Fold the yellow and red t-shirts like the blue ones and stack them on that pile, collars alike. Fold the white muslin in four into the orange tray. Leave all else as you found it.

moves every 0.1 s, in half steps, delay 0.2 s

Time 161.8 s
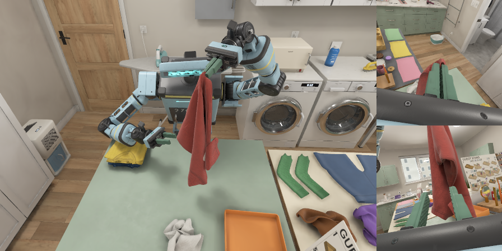C538 R481659427580467451448500415036e378701498 L510575404440535428424500564002e591613465

R473490469e456350471
Re463366479
hold
R473510466
hold
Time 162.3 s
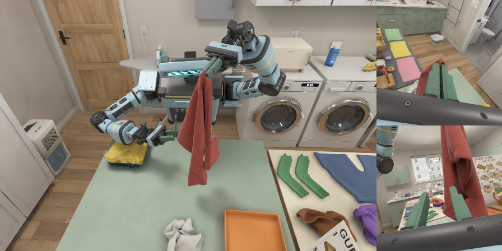C538 R483659431583465457454499411036e372685494 L510575405440535428424500564002e590614465

hold
L500500500
hold
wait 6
R500490500e502510504 L500490503e492502491
R500476500e505514509 L500474503e481498483
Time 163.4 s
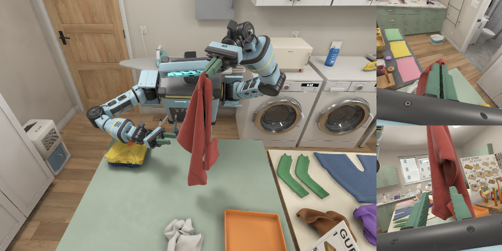C538 R480661426579466449447501415036e370678493 L510575404440535428424500564002e590614465

R499462502e509506512 L499458504e475484483
R499450502e510496510 L499448504498500499500e473474489
R499442502497500500500e511490509 L499442504e472466494
R500446500e511484509 L500446503499498502500e477464497
R500454500e511482509 L500452503499498502500e486466499
